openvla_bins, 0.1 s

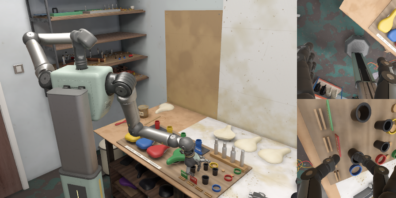R 278 430 1511, 30 80 52, 75 -54 39, 27, tips 0 -23 145, 23 102 129, 0 22 147, -23 102 129. L -489 -155 1897, 5 93 36, 95 6 -29, 126, tips 0 76 145, 23 -74 147, 0 -74 147, -23 -74 147. Base. Camera 1059, -5 -93 -36

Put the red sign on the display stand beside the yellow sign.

128 128 127 128 128 128 56 128 128 128 128 128 128 128 128 128 128 128 128 128 128 128 128 128 128 255 128 128 128 128 128 128 128 128 128 128 128 128 128 128 128
